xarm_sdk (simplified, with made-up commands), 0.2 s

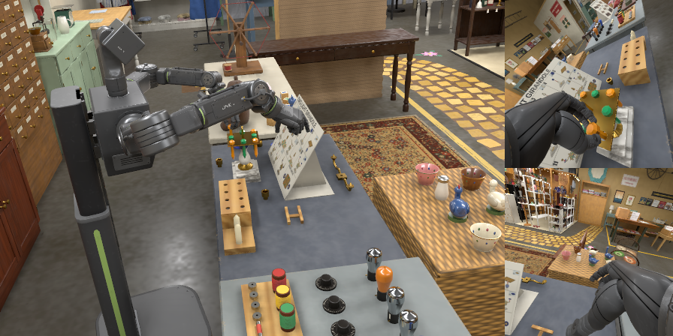R 501 -359 399, 21 44 -87, 90 -44 0, 53, tips 12 -5 104, 12 84 105, 5 37 62, -8 34 55, -18 33 50. L 475 220 204, -3 -2 -100, -51 86 0, 16, tips 12 -25 104, 20 -52 105, 5 -53 105, -8 -36 47, -18 -35 43. Base. Camera -21 -1568 961, 27 84 -46, 94 -34 -7
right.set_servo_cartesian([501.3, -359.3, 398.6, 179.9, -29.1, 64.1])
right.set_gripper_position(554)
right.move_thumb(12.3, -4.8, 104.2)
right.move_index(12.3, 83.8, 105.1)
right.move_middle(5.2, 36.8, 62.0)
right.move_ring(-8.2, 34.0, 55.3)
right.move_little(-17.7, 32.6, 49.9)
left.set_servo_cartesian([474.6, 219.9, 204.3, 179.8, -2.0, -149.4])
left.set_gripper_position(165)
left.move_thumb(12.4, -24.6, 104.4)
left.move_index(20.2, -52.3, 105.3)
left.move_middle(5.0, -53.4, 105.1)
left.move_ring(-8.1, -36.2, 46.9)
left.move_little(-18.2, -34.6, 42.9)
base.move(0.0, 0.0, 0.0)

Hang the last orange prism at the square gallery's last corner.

right.set_servo_cartesian([501.4, -359.1, 398.7, 180.0, -29.1, 64.1])
right.set_gripper_position(556)
right.move_thumb(12.1, -5.3, 104.2)
right.move_index(11.7, 83.0, 105.0)
right.move_middle(5.2, 36.9, 61.2)
right.move_little(-18.0, 33.1, 49.4)
left.set_servo_cartesian([474.7, 219.8, 178.8, 180.1, -1.7, -149.4])
left.set_gripper_position(7)
left.move_thumb(13.2, -35.5, 101.3)
left.move_index(19.2, -46.7, 103.5)
left.move_middle(5.4, -47.8, 103.5)
left.move_ring(-8.2, -36.3, 46.6)
left.move_little(-17.9, -34.9, 43.5)
base.move(0.1, 0.0, 0.0)
